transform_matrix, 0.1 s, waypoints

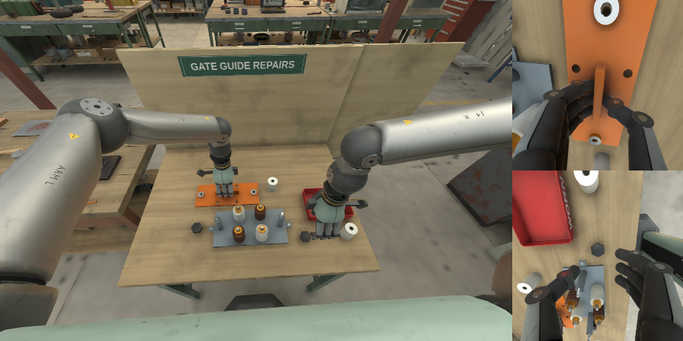R 362 -208 984, 0 1 -100, -100 0 0, 54, tips 0 -36 145, 23 35 147, 0 35 147, -23 34 146. L 569 92 871, -11 1 -99, 99 -1 -11, 6, tips 0 14 144, 23 -11 146, 0 -11 147, -23 -11 146. Base. Camera 133 -6 1523, 64 -4 -77, -6 -100 0
right matrix: -0.003 -1.000 0.002 0.362 -1.000 0.003 0.006 -0.208 -0.006 -0.002 -1.000 0.984; gripper: 0.054; thumb: 0.000 -0.036 0.145; index: 0.023 0.035 0.147; middle: 0.000 0.035 0.147; ring: -0.023 0.034 0.146
left matrix: 0.013 0.994 -0.108 0.569 1.000 -0.012 0.013 0.092 0.012 -0.108 -0.994 0.871; gripper: 0.006; thumb: 0.000 0.014 0.144; index: 0.023 -0.011 0.146; middle: 0.000 -0.011 0.147; ring: -0.023 -0.011 0.146
base: 0.000 0.000 0.000

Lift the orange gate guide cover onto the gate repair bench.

right matrix: 0.002 -1.000 0.002 0.365 -1.000 -0.002 0.004 -0.150 -0.004 -0.002 -1.000 0.995; index: 0.023 0.034 0.146; middle: 0.000 0.036 0.146
left matrix: 0.010 0.994 -0.106 0.568 1.000 -0.009 0.013 0.092 0.012 -0.107 -0.994 0.871; gripper: 0.008; index: 0.023 -0.012 0.146
